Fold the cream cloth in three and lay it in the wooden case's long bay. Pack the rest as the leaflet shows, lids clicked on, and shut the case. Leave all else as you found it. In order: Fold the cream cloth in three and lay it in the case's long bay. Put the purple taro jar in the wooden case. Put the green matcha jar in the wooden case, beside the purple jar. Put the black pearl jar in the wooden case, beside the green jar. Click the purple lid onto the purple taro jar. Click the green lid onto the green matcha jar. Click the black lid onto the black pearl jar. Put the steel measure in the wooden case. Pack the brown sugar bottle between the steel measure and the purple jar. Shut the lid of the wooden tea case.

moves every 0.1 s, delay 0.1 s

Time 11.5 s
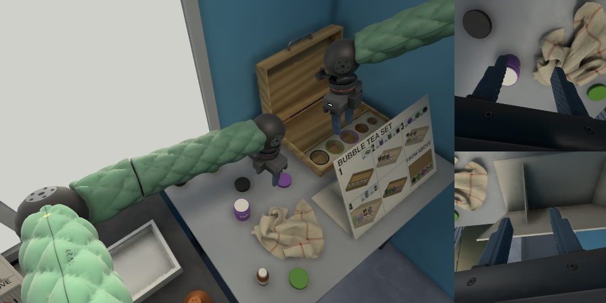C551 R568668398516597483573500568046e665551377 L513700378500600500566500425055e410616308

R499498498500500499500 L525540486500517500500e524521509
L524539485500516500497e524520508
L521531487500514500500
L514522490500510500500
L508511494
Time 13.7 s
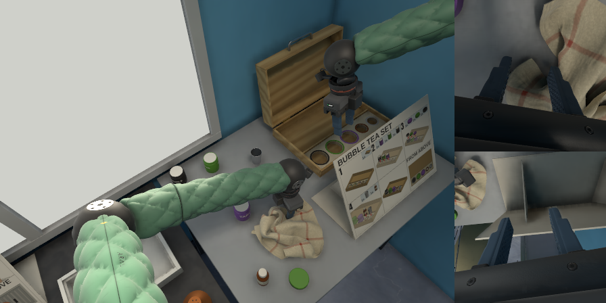C551 R568668397517597482573500568046e665551377 L527737370499600500539500408046e426634310

hold
L499500499500500500460
L499500499500500500460
L499500499500500500460
L499500499500500500463
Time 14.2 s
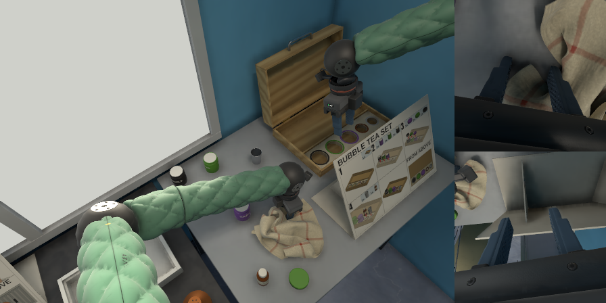C551 R568668397516597482573500568046e665551377 L527740370500600500539500408037e427635310

hold
hold
L500498498
L500490498
L498480499
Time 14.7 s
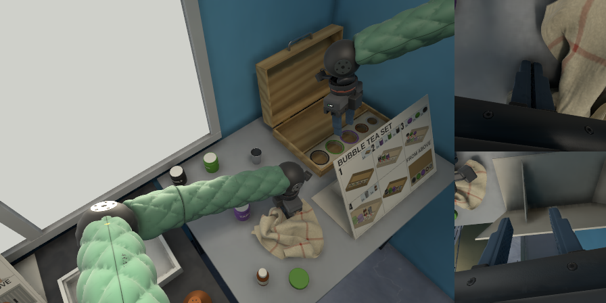C551 R568668397516597482573500568046e665551377 L527739370500600500539500408002e427635310

L494475501500497499500
L491476503500494498500
L489482504499490497500
L487487505498486497500
L486490506498485496500e492500494
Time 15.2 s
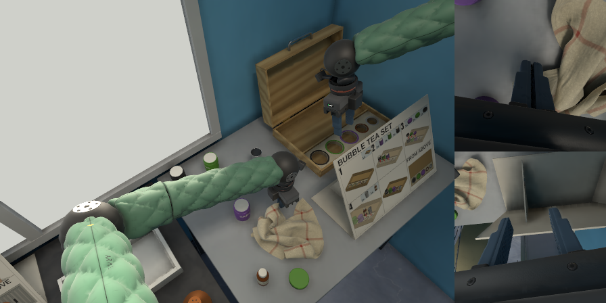C551 R568668397517597482573500568046e665551377 L522729372503600499550498413002e421632308

L485491507499485496500e492500493
L483491508499484496500e491501492
L484492507498484496500
L483492508498484496500
L483492508499484496500
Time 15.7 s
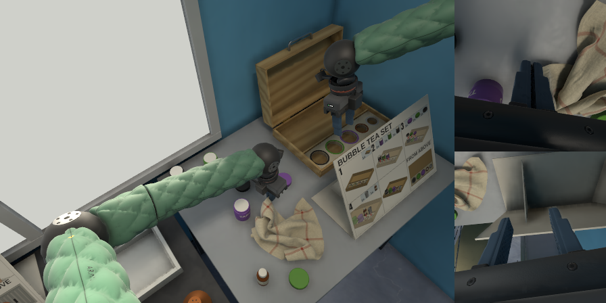C551 R568668397517597482573500568046e665551377 L514725376511599497573490432002e415631303

L483492508499485496500
L485492506499486496500
L492495503499492498500
hold
hold
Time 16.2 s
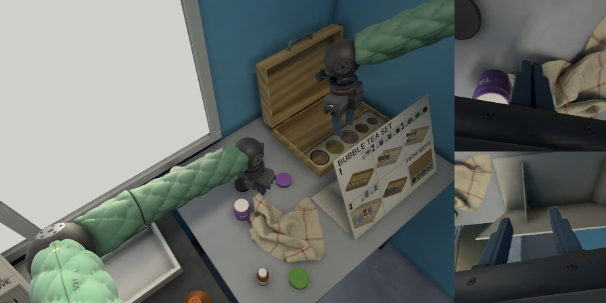C551 R568668397517597482573500568046e666551377 L508722380517599498585485450002e410632297

L499499499
hold
hold
hold
hold
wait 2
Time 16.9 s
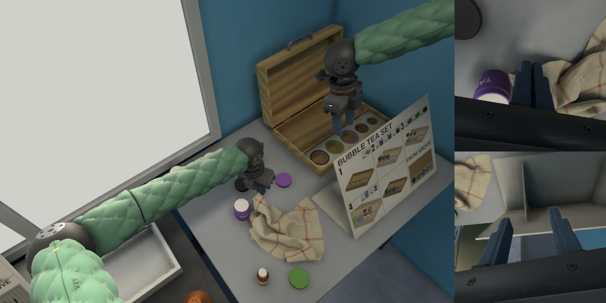C551 R568668397517597482573500568046e665551377 L507722380517599498585485449002e410632297

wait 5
R498500498
R490505500503502501500
R480511502507506502500
R472517502510509503500
R466521502512510503500
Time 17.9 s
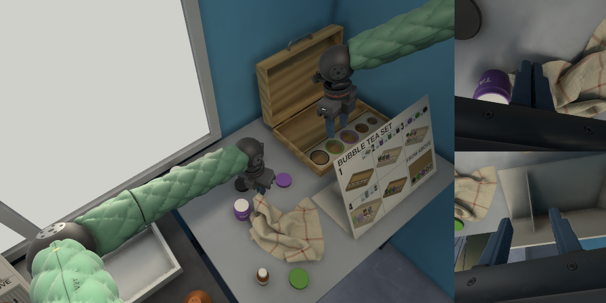C551 R563672398514598488577497564046e662553378 L507722380516599498585485449002e410632297

R466522501513511504500
R469522499513511504500e478530509
R473522496513511504500e481533507 Le505502503
R476523494513511504500
R478522493513511504500
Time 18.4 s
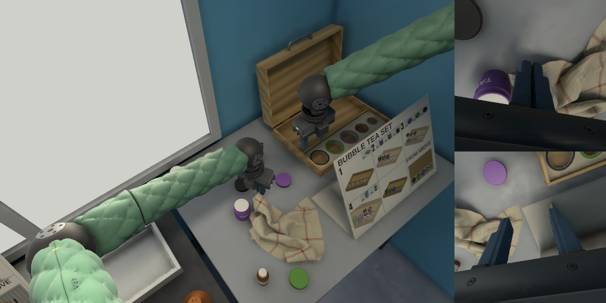C551 R546685398507599509589490545046e651563383 L507722380517599498585485449002e410632297

R481522491513512504500
R483523488513512504500
R486522486513511504500
R490522484513511504500e480528502 L500498499
R493522482513511504500e481529501
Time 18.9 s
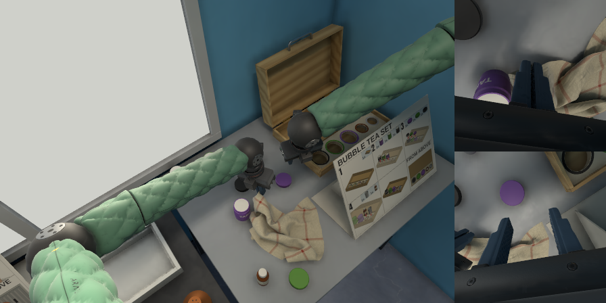C551 R537698393504595531597488522046e641575385 L507722380517599498585485449002e410632297

R496521480513511504500e482530500
R499521478513511504500
R501521476513511504500
R505522474513512503500
R508521472513511503500e485536494
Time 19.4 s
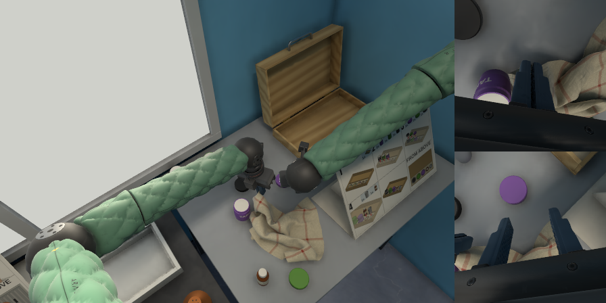C551 R536710382507585552600493499046e633592384 L507722380517599498585485449002e410632297

R509521469512511504500
R509517473511509503500e497542488
R509514478508507502500e505541486
R506507489505504501500e505524491
R503502496
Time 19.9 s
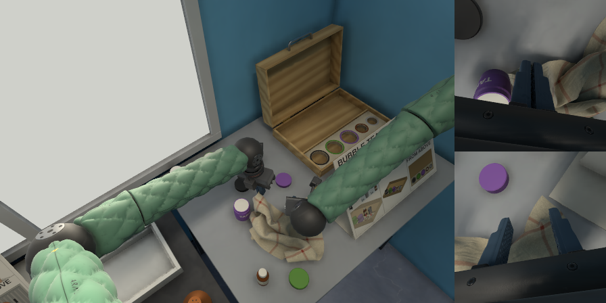C551 R540720368512575565598500481046e631613379 L507722380517599498585485449002e410632297

R500498500
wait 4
R501499499 L501499499
hold
hold
L501498499
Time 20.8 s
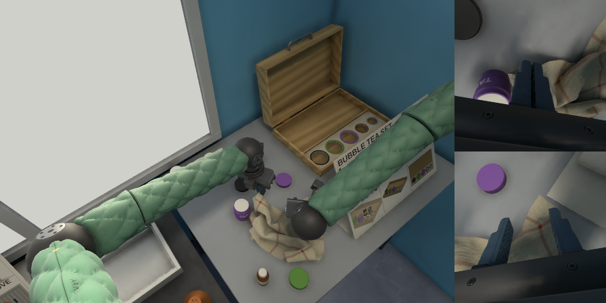C551 R541720368513574566598500481046e631615378 L507722380517599498585485449002e410632297

hold
R503503503500501500496
R506510510500504500500
R509517515500506500490
R511521518500507500500e502509496
R511522519500507500497e500509496
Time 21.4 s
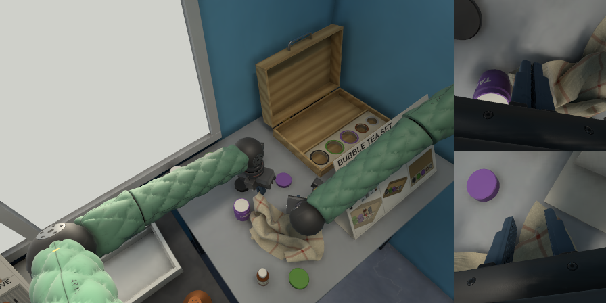C551 R543726374517574565597500474036e633617377 L508722380517599498585485449002e410632298

R509521516500506500500e498510496
R507521510500504500500e497511496
R503518506e495510496
R502513503e495508497
R501505500
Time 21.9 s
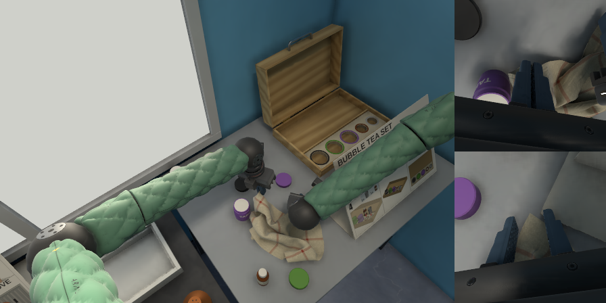C551 R547738381522574563594500467033e633622374 L508722380517599498585485449002e410632298

R500501499
R500501499500500500483 L500499499
hold
hold
hold
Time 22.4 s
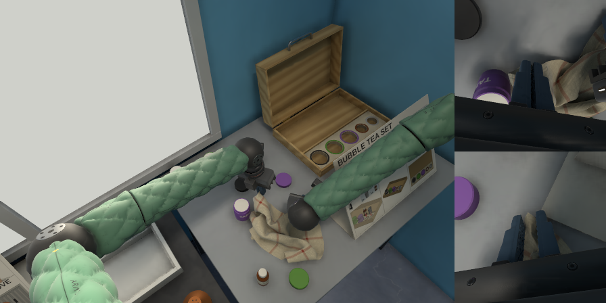C551 R547738381523574564594500467016e632623374 L508722380517599498585485449002e410632297

R500501499
hold
R500501499500500501492
R500501499500500501492
R500501499499500501495
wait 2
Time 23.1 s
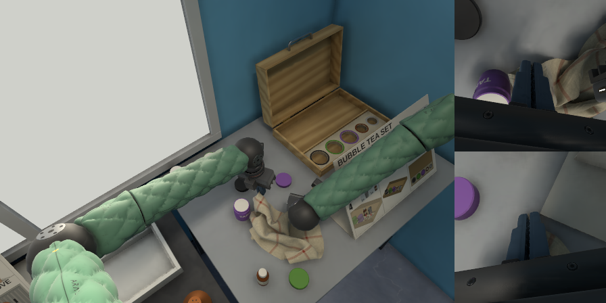C551 R547738381522574563594500466002e633623374 L508722380517599498585485449002e410632298

hold
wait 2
R500495498500499500500 L498494495500497500500
R500487496499499499500 L496489491500494500500
R500478495499499499500e501488505 L493483486500492500500
R499472494499498499500e502483507 L493480482500490500500
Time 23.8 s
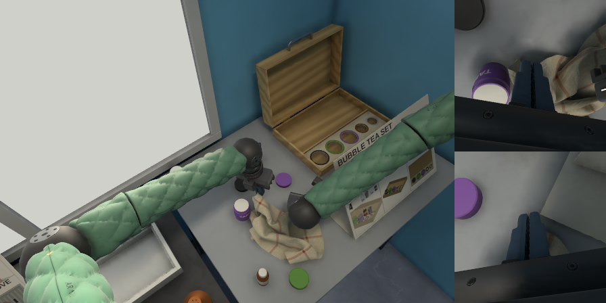C551 R547735380522575563595499468002e633622375 L506719378517599499588485455002e408631296

R498465494498498499500e503481507 L490476479499488501500e485491489
R497461493498498498500e504480507 L489473476499486501500e483490487
R497458493498497498500e503477508 L489470475499484501500
R497457492498497498500e503477508 L490471474499484501500
R496455493497498498500e503475508 L490470474499484501500
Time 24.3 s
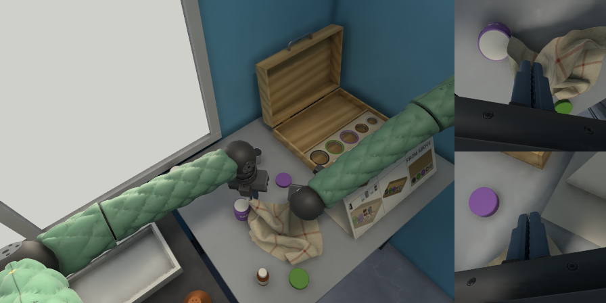C551 R546715377521576561596496472002e636611378 L501705366515599503597486479002e398626287

R497457494497498498500e502478506 L491470475499484501500
R497455495498497498500e502476506 L492467477499483501500
R498456495498497498500e502475506 L494467480499484501500
R498455497498498498500e503474506 L495465482499484501500
R499456499498498498500e504474505 L495464483498483501500
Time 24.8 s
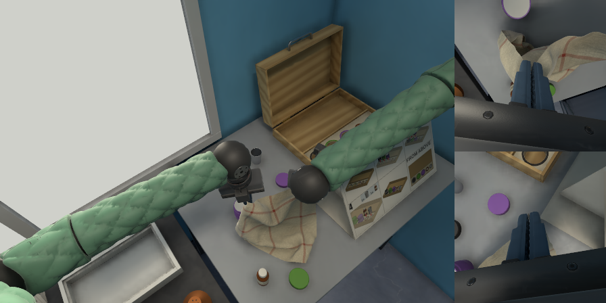C551 R543691374520578559597492478002e639597382 L496688354512599506599487509002e389621277

R501456500497498498500e507472504 L496462484498483501500
R503456502497497498500e509473502 L496461486499484501500
R504455503498497498500e511471502 L497459488499484501500
R505456505498498498500e512472501 L498458490499484501500
R506457507498498498500e511474499 L499459492499484501500
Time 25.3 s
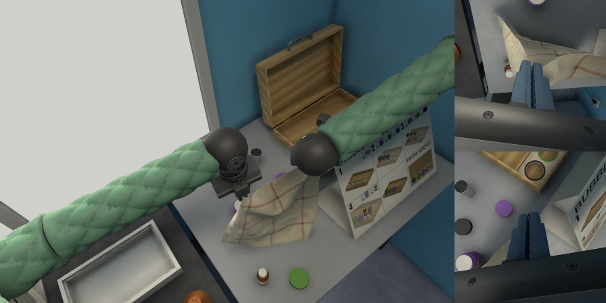C551 R544667375520580556598487483002e644582384 L493667346509599507591489540002e384615273

R507458509498497498500e514473498 L500459495499483501500
R509459514497497498500e517473496 L502459500499482501500
R512464519497497498500e520476495 L504463506499483501500
R515467526498497498500 L506467514499483501500
R517473530498498498500 L509474519499484501500
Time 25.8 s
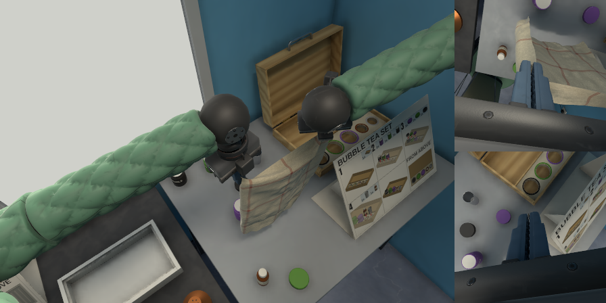C551 R548646384520582553598483489002e654566382 L493646347505600508574491567002e383608278

R517477535498498499500e521483491 L512477526499487502500
R518481540499498499500 L515481533499489501500
R519487542499499499500 L516486537500492501500
R519491543499499499500 L517491539500493501500
R520494545500499498500e513497494 L517494541500494501500
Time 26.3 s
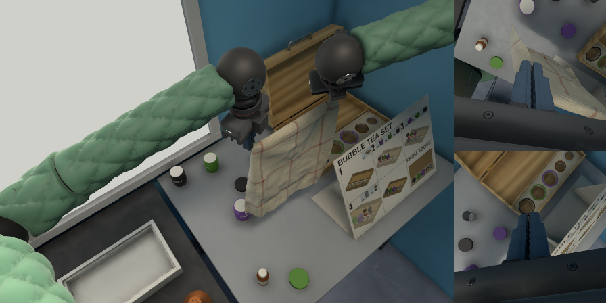C551 R557636404520584550598481493002e667558377 L500637364502600507557493582002e393605294

R520497545e508497496 L517497542500494501500
R520499545500499499500e508500496 L516500541500494501500
R520501545500499499500e504503498 L516502542500494501500
R520503544500499499500e502504499 L516503541501495501500
R520503544 L516502542501495501500e531497528
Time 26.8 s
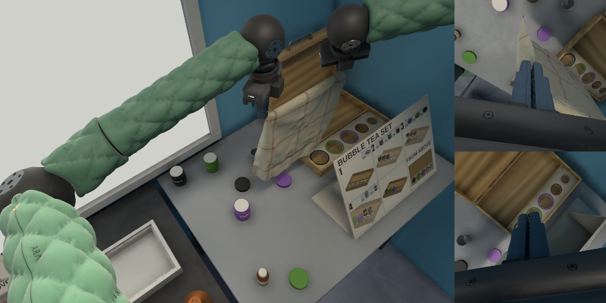C551 R567636429520585549598479495002e675556373 L510636388500600506547495588002e408605311

R522505543500499498500 L517505541500494500500e533497528
R523503543500499498500 L518504541500494500500e536498527
R524506541500499498500 L519506538500494501500e538501526
R525506539 L519506536500494501500e538499525
R525507537 L520507534
